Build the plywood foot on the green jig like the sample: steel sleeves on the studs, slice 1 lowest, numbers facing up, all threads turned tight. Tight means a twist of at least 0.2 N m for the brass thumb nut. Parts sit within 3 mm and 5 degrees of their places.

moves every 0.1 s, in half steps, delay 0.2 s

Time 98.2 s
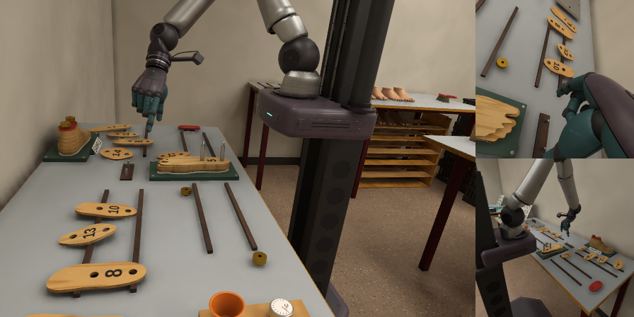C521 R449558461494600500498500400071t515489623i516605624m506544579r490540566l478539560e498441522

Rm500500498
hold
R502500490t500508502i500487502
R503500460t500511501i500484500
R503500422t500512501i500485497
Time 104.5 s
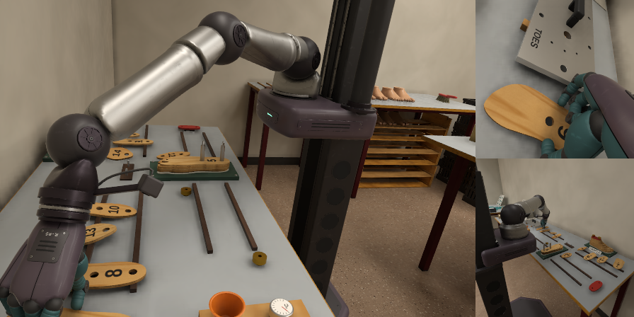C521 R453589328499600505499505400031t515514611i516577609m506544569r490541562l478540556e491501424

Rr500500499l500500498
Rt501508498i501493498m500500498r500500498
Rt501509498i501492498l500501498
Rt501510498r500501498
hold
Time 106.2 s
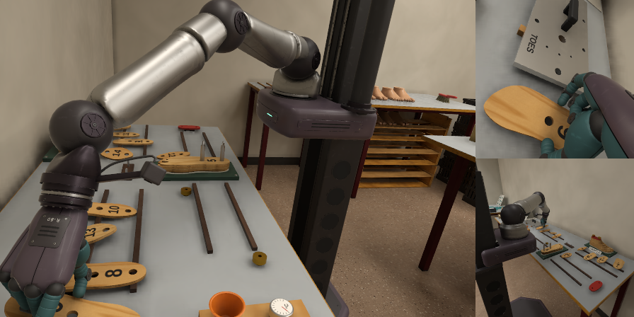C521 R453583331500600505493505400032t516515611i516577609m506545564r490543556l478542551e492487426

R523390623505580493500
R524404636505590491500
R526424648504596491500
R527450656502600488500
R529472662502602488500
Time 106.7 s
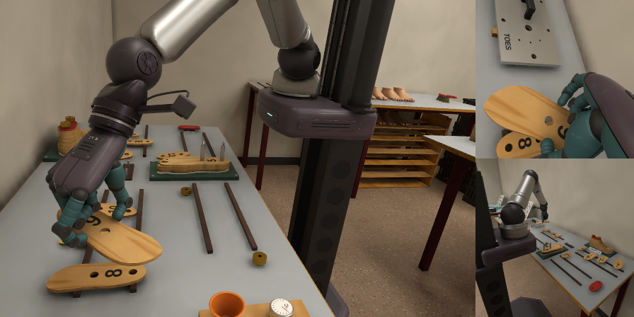C521 R458563353508599506447510416032t516515611i516577609m506545564r490543556l478542551e512455433

R529488662501604487500
R530494660500604489500
R531496658497604490500
R532496656497604490500
R533498659495604492500e605508494
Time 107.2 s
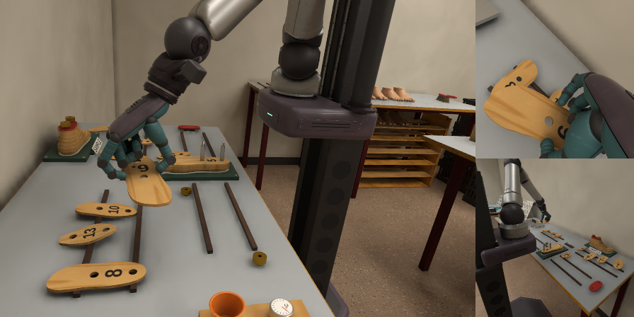C521 R464559384518598497406516469032t516515611i516577609m506545564r490543556l478542551e538445435

R533498659494604493500
R536498660492604493500
R538498663491602495500
R539500665491602496500
R538500667493598497500
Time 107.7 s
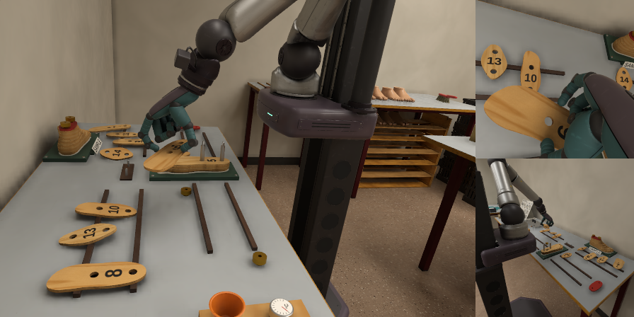C521 R471559415515597479410522537032t516515611i516577609m506545564r490543556l478542551e555446436

R540500668492594499500
R540502668492590499500
R540508662493580502500
R536518649493570502500
R528534616496552500500
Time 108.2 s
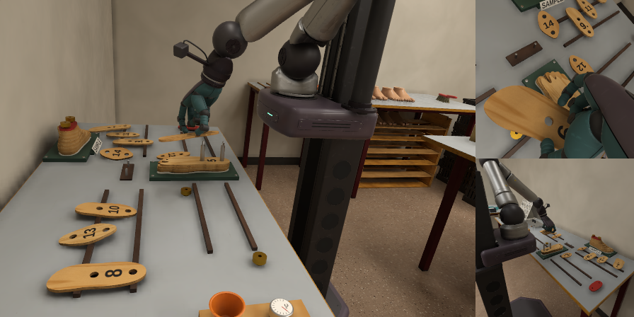C521 R478559448498594467451528583032t516515611i516577609m506545564r490543556l478542551e561445437

R518548580497534501500
R511542543
hold
hold
hold
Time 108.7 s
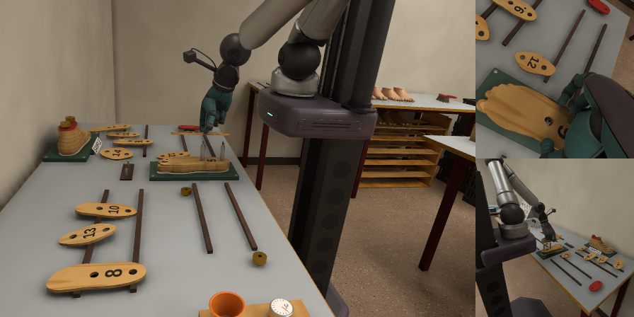C521 R482566466488593466477530593032t516515611i516577609m506545564r490543556l478542551e553445435

hold
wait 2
R499500502
R497502501
hold
hold
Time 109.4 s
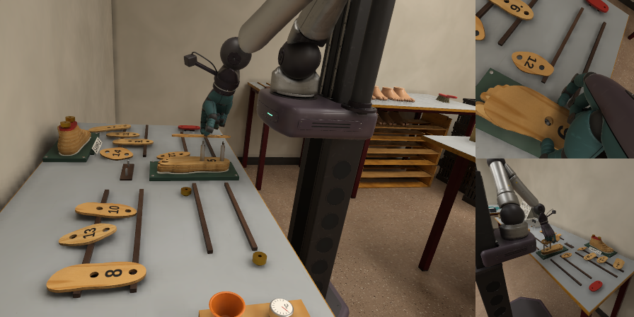C521 R482566467488593467477530593032t516515611i516577609m506545564r490543556l478542551e552445435

hold
hold
R505506504499500497500
R507512505497500497500
R509522505
R505526504
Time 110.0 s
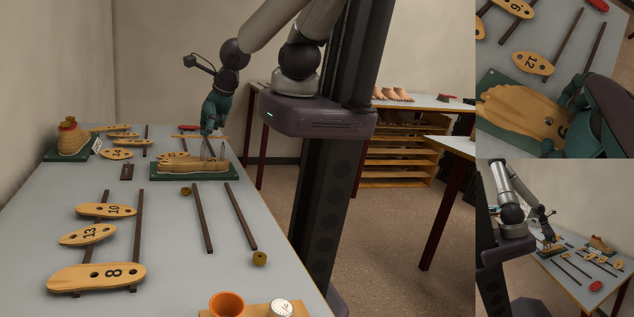C521 R482567467489593466478531593032t516515611i516577609m506545564r490543556l478542551e550445435

R503524503
R501518503
R501512503
R501508503
R500506500
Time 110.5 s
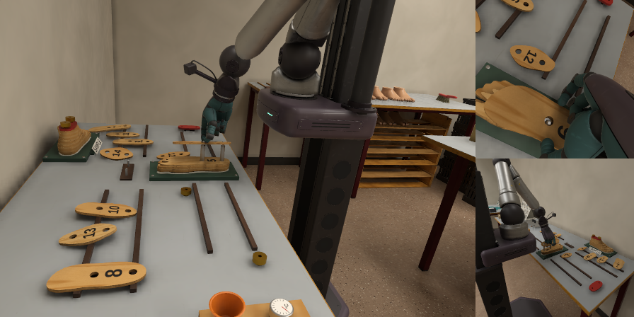C521 R483572467489593466478532592032t516515611i516577609m506545564r490543556l478542551e545445434

R501504498
R501502496504500501500
R501502496508500501500
R503502497518500503500
R501502496526500506500
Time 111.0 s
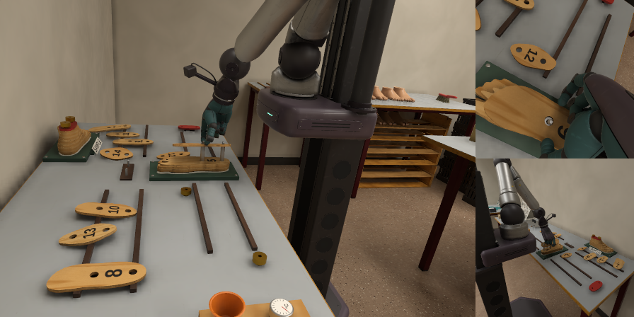C521 R483573466489594467478530593032t516515611i516577609m506545564r490543556l478542551e546447432

R501504496531500508500
R501506498529500507500
R500506500521500506500
hold
hold
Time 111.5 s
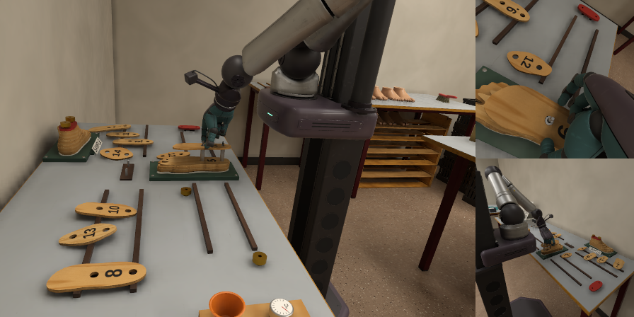C521 R483574466485598485477512597032t516515611i516578609m506545564r490543556l478542551e561464421

hold
hold
R502508501506500502500
R502518501509498505500t500511498i501491498m500500499
R502516501509498505500t500504499i500497499
R501506503t500499502i500501502m500500501
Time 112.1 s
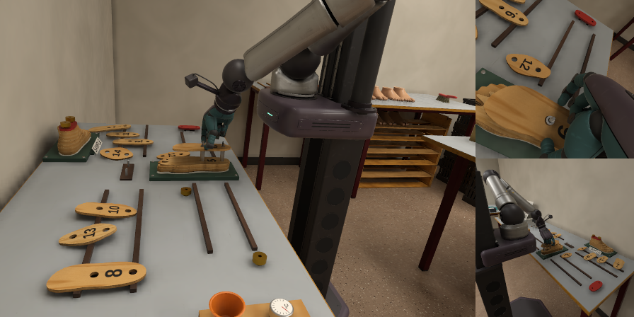C521 R483575466484598488477508597032t516515611i516578609m506545564r490543556l478542551e564468419

Rt500497505i500503505m500500501
Rt499494509i500504508
Rt500495506i500506508m500499504r500499502l501498502
Rt499496503i499505506m500500506r500498506l500499503
Ri499503502m500500506r500499504l501498506
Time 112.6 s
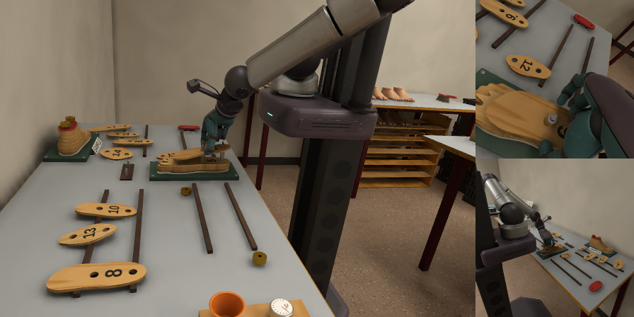C521 R483576466482598491476505597038t515510617i516582616m506545564r490543556l478542551e566470418

Rm500500505r500499503l500499505
R499490502501500496500t500496505i500506506m500499504r500500502l500499502
R497472501503500493500t500495505m500499503l500500502
R494460498507500483500t499496504m500499502r500500502
R491458496511500472500t502497502r500500502e480486503
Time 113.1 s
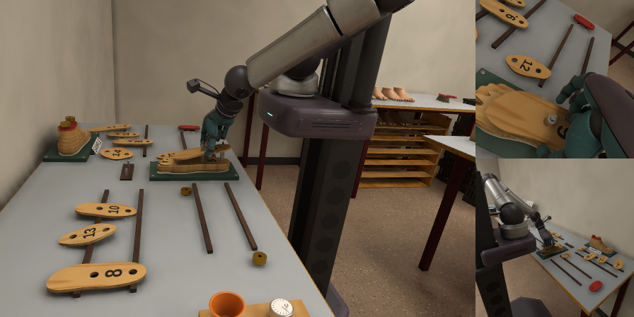C521 R483575466483598491476504597046t515506622i515590623m506544572r490541562l478539557e566470419

R488462498515500463500m500500501l500500502e459490495
R486464499515500456500r500500502e443492491
R486466499514500458500t499500500e441492492
R486468499512502464500t498500500e445494493
R490474498510500474500r500499501e459496495
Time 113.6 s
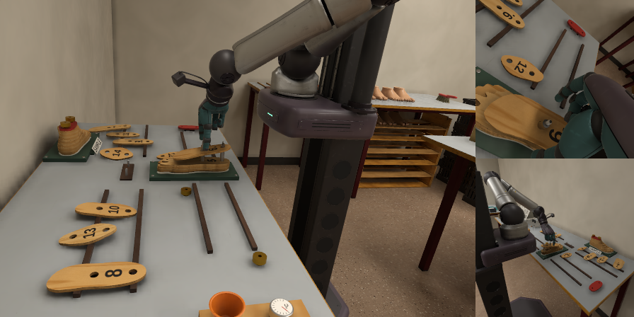C521 R482568466504600499477502597051t517502625i515592626m506544574r490541565l478539559e558467419

hold
hold
R501498503501500498500
hold
hold
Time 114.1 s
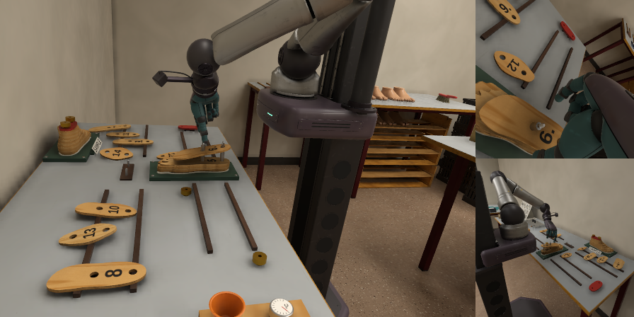C521 R480564466518598505477500597051t515502625i515592626m506544574r490540566l478539560e553466418

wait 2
Rt500499500i500501500m500500501
Rt500497500i502505500m499501511
Rt500492500i505509500m499509532
Rt500489499i506509500m499537547
Rt500490498i507509498m501559538
Rm501547519
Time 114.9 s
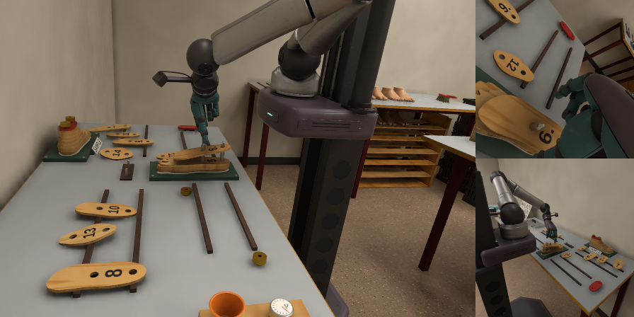C521 R481564466518598505477500597068t515494625i519601626m505552607r490540566l478539560e553466418

Rt500497499m501529502
Rm500512499
hold
Rm500503500
hold
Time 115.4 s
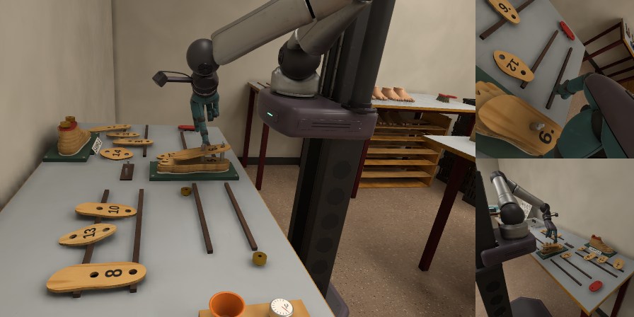C521 R481564466518598505477500597096t515488623i524602626m506606625r490540566l478539560e553466418

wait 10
R504514501t500516502i500492500m500489500
R506530502i500491500m500488500
R509548504501502498500i500491500m500488500
R511556504t500502499i500499499m500495500
R511552504t500502499i500497499m500495500
R509542504t500504500i500497500m500495500
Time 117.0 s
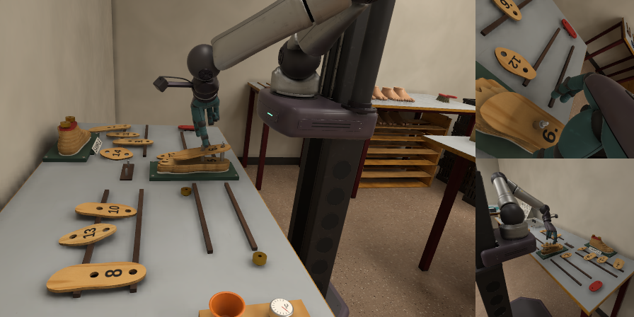C521 R481569466519598505477500597075t515503625i524592626m506594625r490540566l478539560e551470416

R507526505t500506500i500495500m500495500
Rt500506500i500494500m500495500
Rm500495500
Rt500504500i500495500m500495500
Rt500504500i500495500m500495500
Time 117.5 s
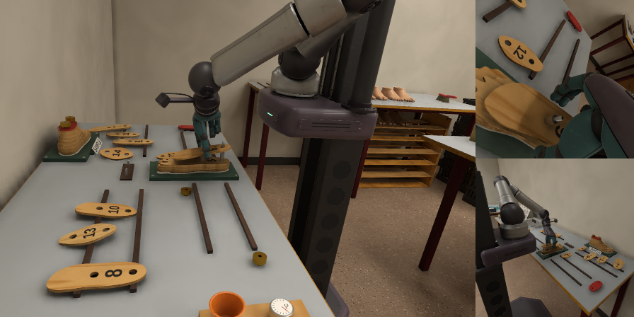C521 R483576466519598505478500598062t515509624i523586625m506587625r490540566l478539560e550473414

Rt500504500i500495500m500495500
Rt500504500i500495500m500495500
Rt500499500i501500500m500499500
R500500500499500504500t500506500i500498500m500498500r500500499l501500499
R502500501499498513500t501514499i499495500m500495499r500500497l501500497
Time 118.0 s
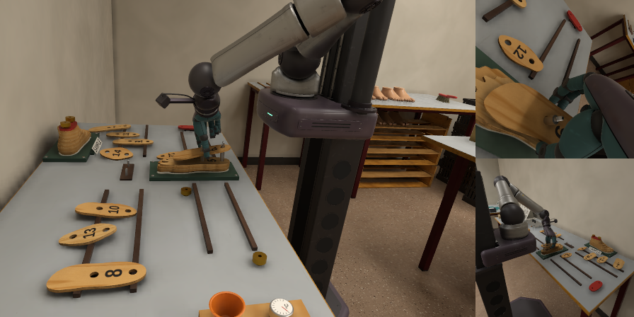C521 R483576466519598505478500598053t515512624i524580625m506580625r490540566l478539560e550473414

R502502501496498522500t501519497i499492499m500492498
R506504502495498528500i499492499r500500497
R505506504494500528500t501518497i500490499m500490498r500500497l500500498
R505512504495500524500l500500498
R503518503r500500497l500500498
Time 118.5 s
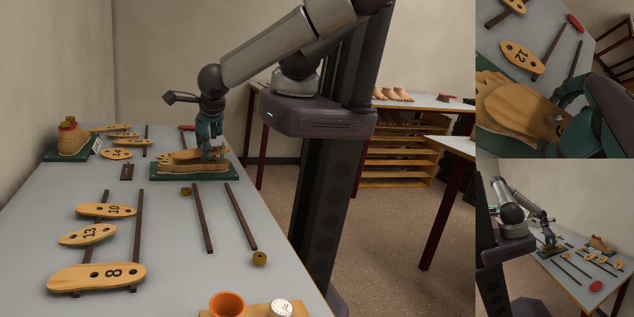C521 R483576466506600503477499597051t515515624i523580625m506580625r491540562l479540556e557473415

R503528503t502517498i499490499r500500497l501501498
R501528503499500504500t501509499i499495499m500495499r500500499l500500499
R499520502t500501500i500501500m499500500r500500502l500500501
Rt500498500i500503500m500503500r500500502
Rt500496500i500504500m500505500
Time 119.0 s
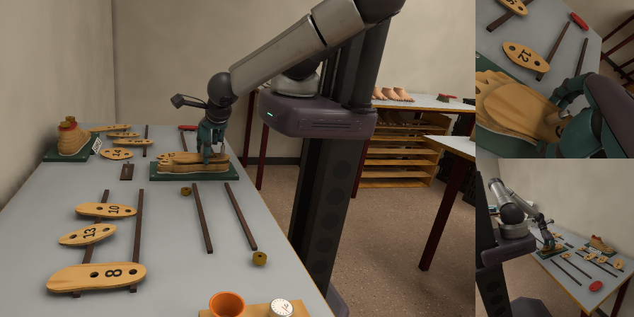C521 R483581466499600501477499597052t515513624i524580625m506580625r491540560l479540554e558476414

Rt500491500i500509500m501509500r500500502l500500502
Ri500507500m500507500
Rt500495500i500504500m500504500r500500502l500499502
Rr500500502l500499502
Rl500500502
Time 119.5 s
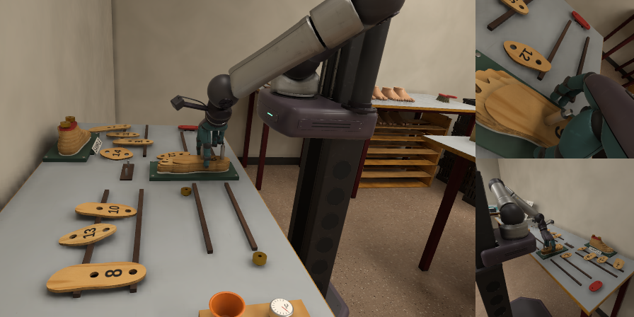C521 R483581466499600501477499597070t515504624i524589625m506589625r491540563l478539558e558477414

Rr499500502
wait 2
R502468501t500501500r500501501l501500501
R499436504
R486400514
R469386529500498500500
R440404556501496498500
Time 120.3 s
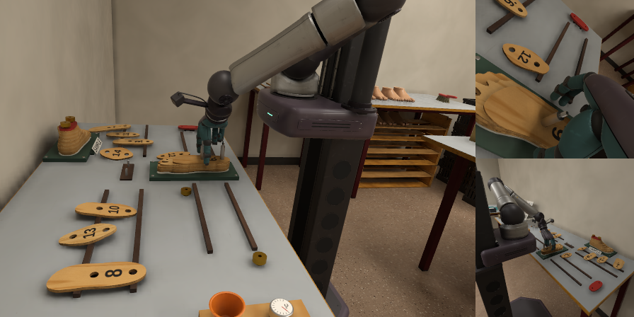C521 R483576466499600501477499597069t515505624i524589625m506589625r490540566l479539560e561472416

R410436581501494498500
R387468598501494498500
R377486607501492498500
R375494610501492498500
R375498612499490497500
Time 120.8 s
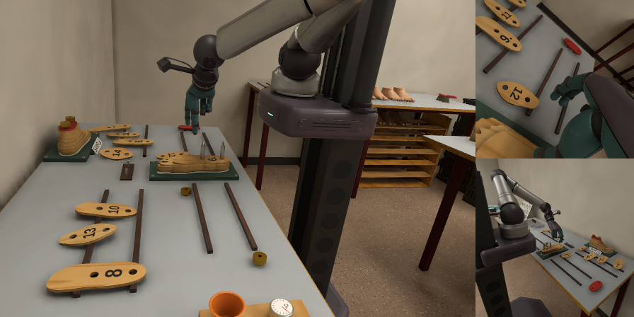C521 R468561479500600501474499597069t515505624i524589625m506589625r490540566l479539560e542463419

R375498612499490497500
R375500610499488497500
R375500610501488498500
R375500610501488498500e363512577
R375498610501488498500
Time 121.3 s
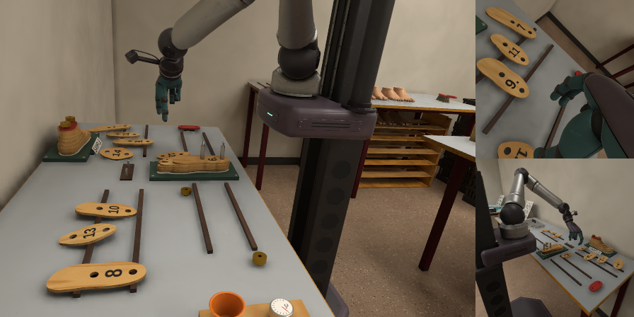C521 R443561500503600500468501595069t515505624i524589625m506589625r490540566l479539560e508460430

R375498610501488498500
R375500610501488498500
R376506608501490498500
R380522605499490497500
R384542601499490497500
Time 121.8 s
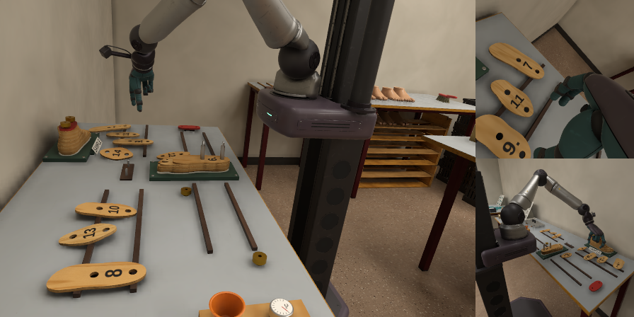C521 R417561521506600501460501592069t515505624i524589625m506589625r490540566l479539560e484465448

R395566592499492497500
R409584580500492500500
R430588563
R450580545
R471554525
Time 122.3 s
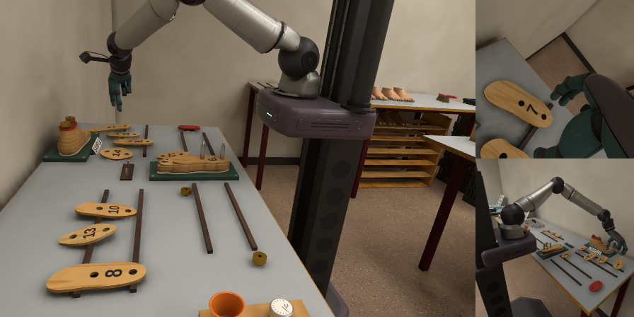C521 R395571540508600501455502589069t515505624i524589625m506589625r490540566l479539560e466479467

hold
R495510502
R500504500500500500500
hold
hold
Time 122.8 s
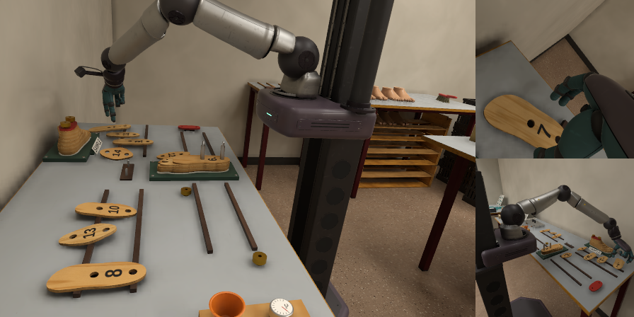C521 R390580545507600501454502589069t515505624i524589625m506589625r490540566l479539560e462485471

hold
R503498499
R503500499
R501510498
R501524498
R500538500
R500546500502502501500t500505500i500495500m500495500
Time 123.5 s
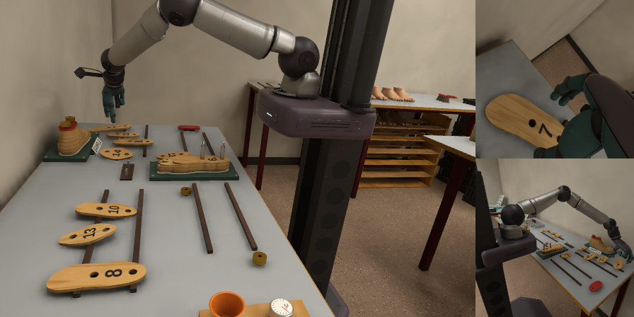C521 R390582544508600502454502589069t515505624i524589625m506589625r490540566l479539560e462486471

R502544501
R503534499t500505500i500495500m500495500
R503520499500500500500t500505500i500495500m500495500
R502510501t500504500i500495500m500495500
Rt500504500i500495500m500495500
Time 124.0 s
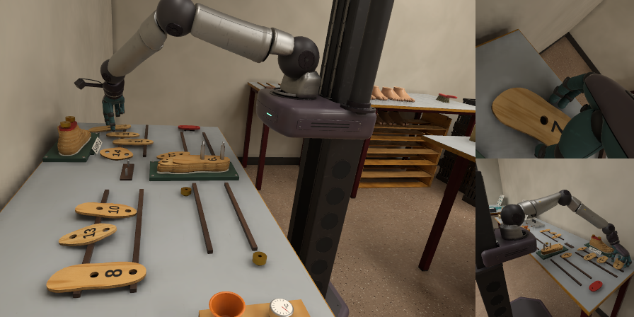C521 R390589544508600502455501589057t515511624i524583625m506583625r490540566l479539560e460492471

Rt500504500i500495500m500495500
Rt500499500i500495500m501500500
Ri500495500
Ri500495500m500501500
Ri500499500
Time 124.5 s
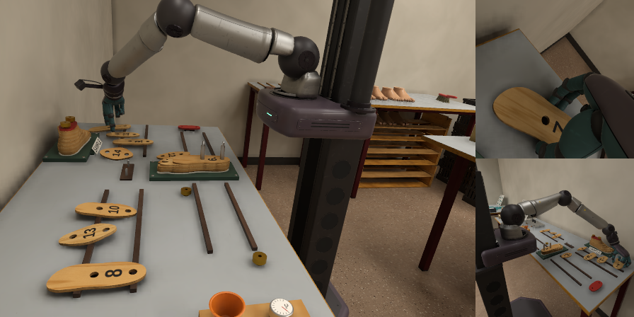C521 R390589545507600502455501589053t515512624i524580625m507580625r490540566l479539560e460492471

R504486500t500507500i499497500m499496500r500500499l500500499
R504458500t501514499i499494500m500493499r500500497l500500497
R503416499t501519498i499491499m500491498
R503376499r500500497
R515360489498502499500t501518497i499490498m500490498r500500497l501500498e536414480
R538360470496504499500m500491498l501501498
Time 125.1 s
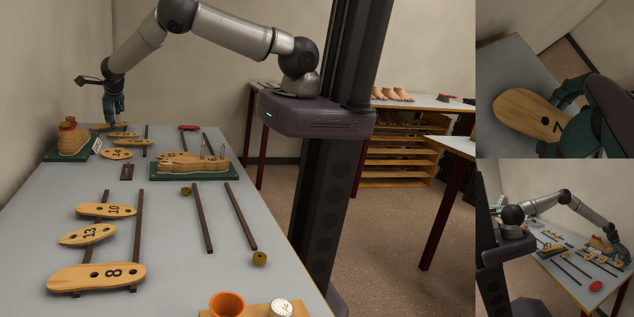C521 R390582544507600502455501589049t515514625i523578626m506578625r490540563l479540557e462485471

R569386445494506498500r500500497l501501498
R598426420494506500500r500500497l500500498
R618464402492508499500
R627488395492510499500r500501497l500500498
R630496392490510498500
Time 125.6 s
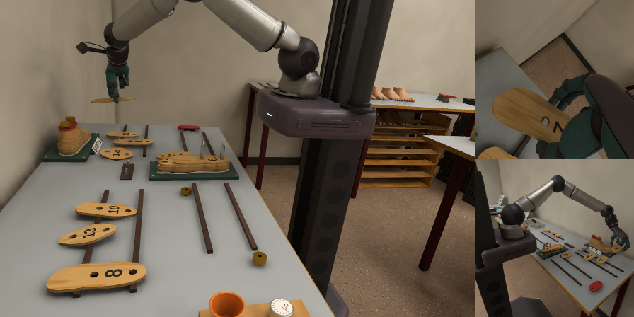C521 R401559535508600499457504590049t515514624i523578625m506578625r490540559l479540554e475467460

R633500391490512498500
R633500391488512498500i500491499r499501499l500501498
R633502391488512498500
R632502393488512498500
R632500393488512498500r500501499l500501499e621468442
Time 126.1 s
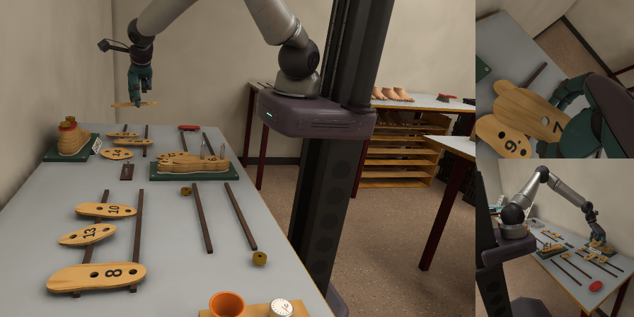C521 R426559513507599492464510593049t515514624i524578625m507578625r490541557l478541552e496455445

R632500393488512498500
R633500391490512498500
R632500393490510498500
R632500393489510500500
R631502396489510500500
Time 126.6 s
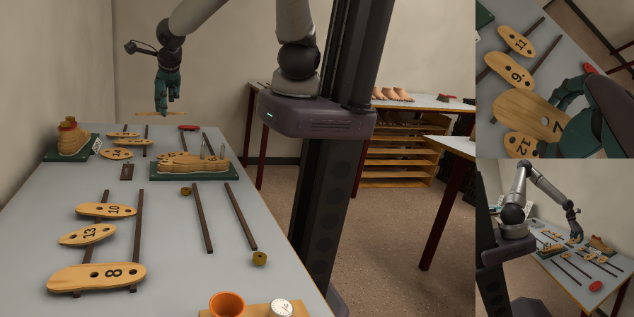C521 R452559491507598484472517594049t515514624i524578625m507578625r490542556l478542551e522449434

R625506399492508499500
R609518412494506500500
R584534434
R555538459496502499500
R528528479
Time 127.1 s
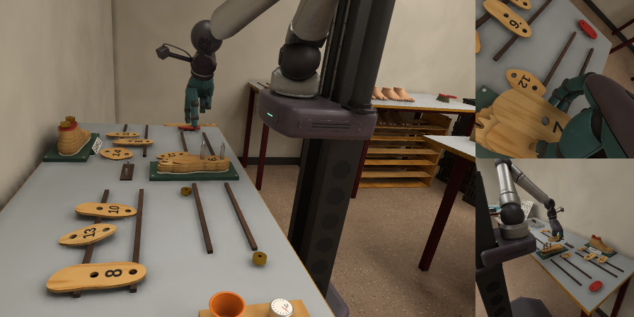C521 R477560470505597478477522595049t515514624i524578625m507578625r490542556l478542551e549448432

hold
hold
hold
hold
R505506508497500503500
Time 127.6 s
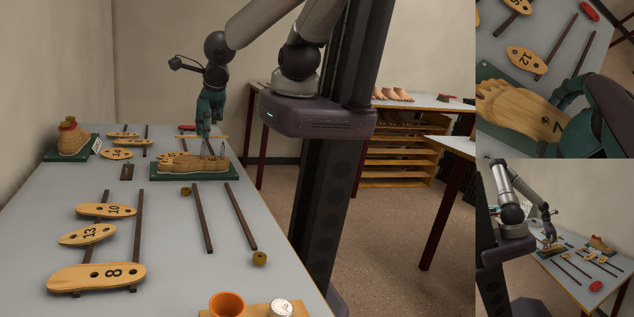C521 R482565466506597477478524595049t515514624i524578625m507578625r490542556l478542551e550449431

R509514514495500507500
R511522515
R509526510
R504524506
R501518503
R501512503
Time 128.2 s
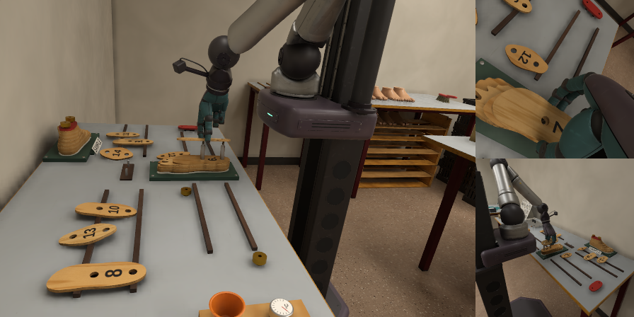C521 R483568467503597475477525594049t515514624i524578625m507578625r490542556l478542551e548449431

R500508500
R500506500
R501504498502500501500
R501502496504500501500
R502500494509500504500
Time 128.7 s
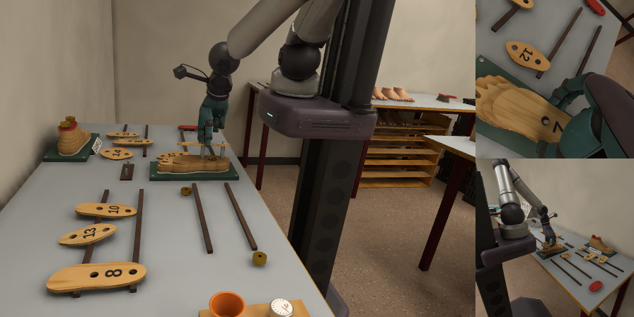C521 R483571467503597475477525594049t515514624i524578625m507578625r490542556l478542551e547450430

R502500494517500505500
R502500494526500506500
R502506494529500507500
R501508496529500507500
R501508498521500506500
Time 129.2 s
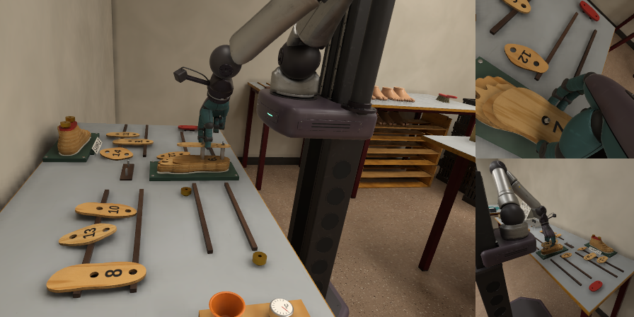C521 R483571467501599485477514596049t515514624i524578625m507578625r490542556l478542551e555459424

hold
hold
hold
hold
R502516501503500499500
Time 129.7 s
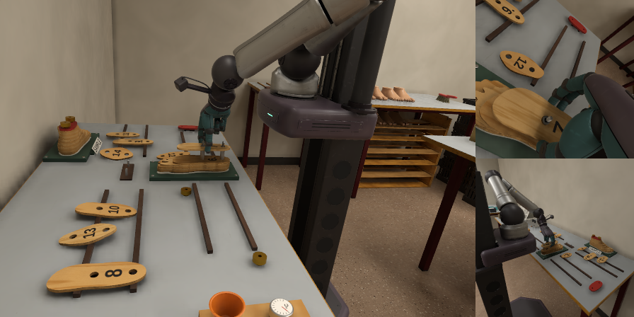C521 R483572466497600497476502597049t515514624i524578625m507578625r490542556l478542551e560466420

R502534501504502500500
R500544500
R499540502504502500500t501514498i499493499m499493498
R499528502t500505500i500497500m500498500
Rt500499500i500501500m500501500
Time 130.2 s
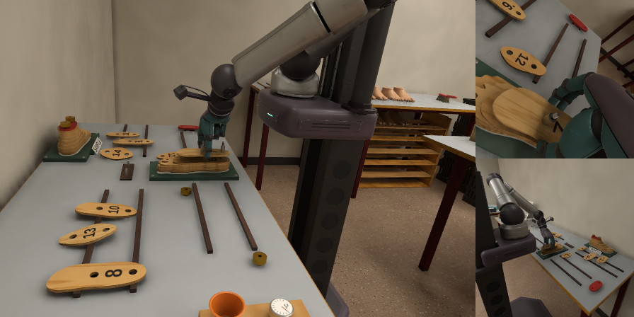C521 R483578466498600499477500597049t515514624i524578625m506578625r490542556l478542551e558471417

Rt500497500i500503500m500503500
Rt500495500i500505500m500505500
Rt500495500i500507500m500506500r500500503l500498504
Rt500497500i500504500r500499504l500499503
Rm500502500r500498507l501498506
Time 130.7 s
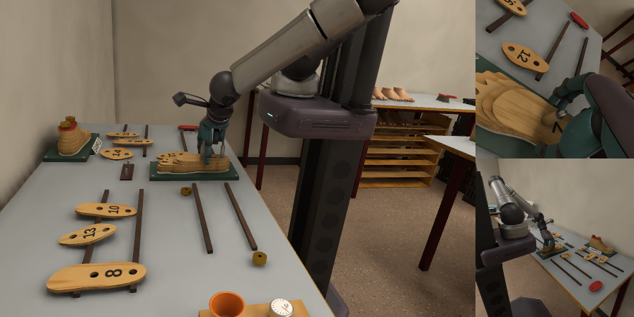C521 R483580466498600500477500597059t515509624i524583626m506584625r490542556l478542551e557472416

Rr500499504
Rr500500504l500500503
Rr500500502l500500502
Rr500500502
Rr500500502
Rr500500502l501500502
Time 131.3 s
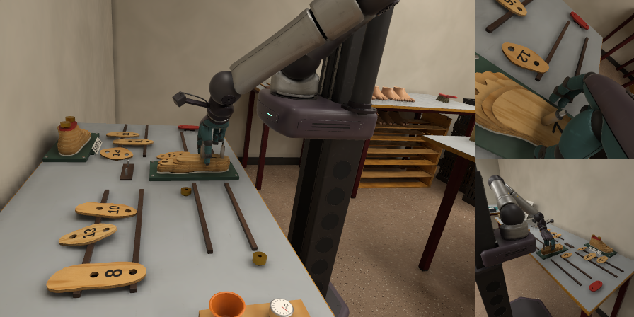C521 R483580466498600500477500597062t515508624i524585625m506586625r490541565l478540558e557472416

hold
R501482503t500498500i500503500m500503500r500499501l501499502
R501452503
R498420489500494500500t500498500
R492396465500484500500
R484402431500464500500l500500499
R476430396500438500500
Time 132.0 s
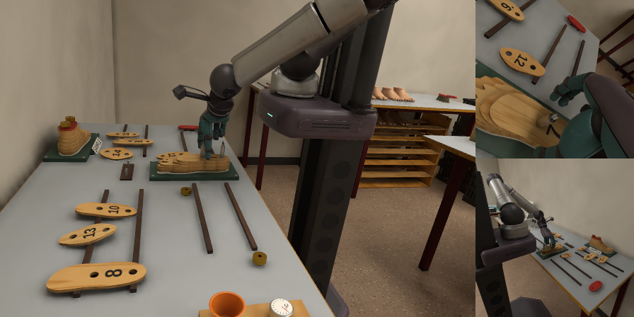C521 R483572465498600500476500597067t515506624i524588625m507588625r490540566l479539560e563466420

R469460374500418500500
R469482365500406500500
R469494370500402500500
R471498377500400500500
R474498380498398499500
